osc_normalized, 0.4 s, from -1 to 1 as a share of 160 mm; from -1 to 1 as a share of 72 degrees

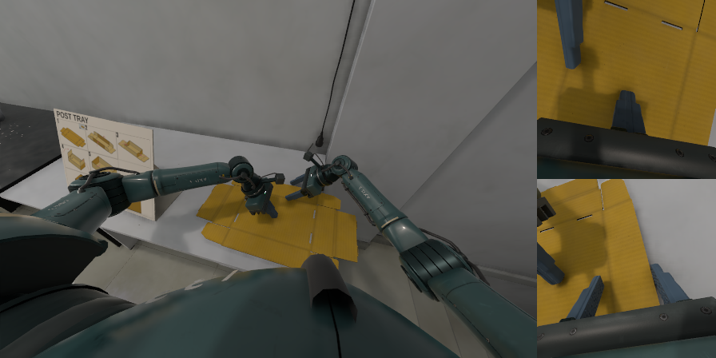R 550 43 23, 1 71 -71, 100 -6 -5, 71. L 433 85 18, 0 -47 -88, -100 -1 0, 0. Base. Camera 104 19 536, 67 17 -72, 25 -97 0

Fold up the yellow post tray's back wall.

[0.006, 0.002, -0.057, 0.000, 0.000, 0.000, -0.27, 0.000, 0.000, 0.000, 0.000, 0.000, 0.000, 1.00, 0.000, 0.000, 0.000]
